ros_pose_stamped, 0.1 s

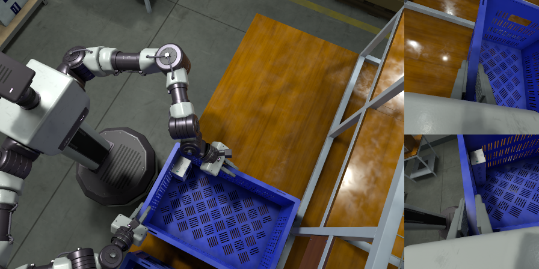R 511 -123 176, -1 82 -57, 100 1 0, 16. L 744 123 176, 77 1 -63, 1 -100 0, 16. Camera 726 -101 1264, -14 27 -95, 89 45 0
right_pose: {position: {x: 0.5110, y: -0.1228, z: 0.1764}, orientation: {x: -0.623, y: -0.631, z: -0.324, w: 0.330}}
right_gripper: {position: 0.0161}
left_pose: {position: {x: 0.7445, y: 0.1235, z: 0.1763}, orientation: {x: -0.903, y: -0.006, z: -0.429, w: 0.004}}
left_gripper: {position: 0.0162}

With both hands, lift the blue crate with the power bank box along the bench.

right_pose: {position: {x: 0.5122, y: -0.1220, z: 0.1854}, orientation: {x: -0.622, y: -0.638, z: -0.327, w: 0.316}}
right_gripper: {position: 0.0000}
left_pose: {position: {x: 0.7450, y: 0.1228, z: 0.1872}, orientation: {x: -0.898, y: -0.010, z: -0.441, w: -0.005}}
left_gripper: {position: 0.0004}
